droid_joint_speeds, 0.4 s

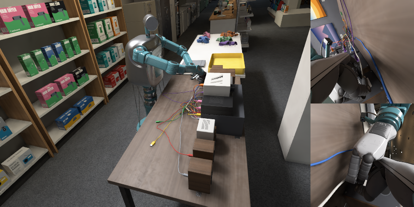R joints 80 11 -101 69 58 -21 -28, 606 56 42, 62 2 -78, -3 100 0, 1, tips 20 34 107, 18 56 108, 7 45 62. L joints 60 35 -88 93 -20 -18 9, 580 53 44, 90 -6 -43, 7 100 0, 9, tips 18 -28 107, 18 -61 108, 6 -43 74. Torso joints 301. Base. Camera 736 -1578 830, -34 78 -52, 94 33 -12

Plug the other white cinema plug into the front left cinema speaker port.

[0.00, 0.00, 0.00, 0.00, 0.00, 0.00, 0.00, 1.00, 0.000, 0.000, 0.000, 0.000, 0.000, 0.000, 0.000, 0.000, 0.000, 0.02, -0.03, 0.00, -0.07, 0.02, 0.04, 0.00, 1.00, -0.001, -0.012, 0.000, 0.002, 0.015, 0.001, 0.000, 0.000, 0.000, 0.000, 0.000, 0.000, 0.000]
